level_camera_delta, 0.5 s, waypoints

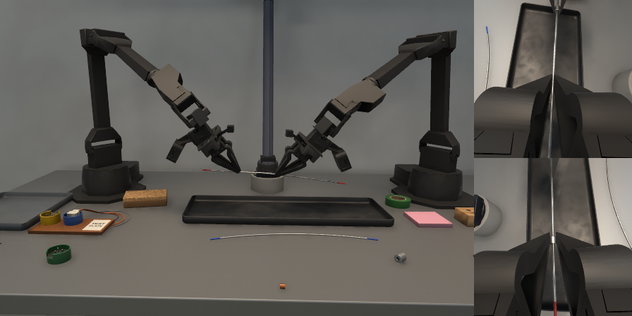R -3 198 831, 60 80 8, -2 11 -99, 7. L 106 208 828, -64 76 8, 3 -7 100, 1. Camera 310, 0 20 98, 100 -1 0

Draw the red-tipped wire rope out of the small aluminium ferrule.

R500500500500500500493 L528498498499501501499
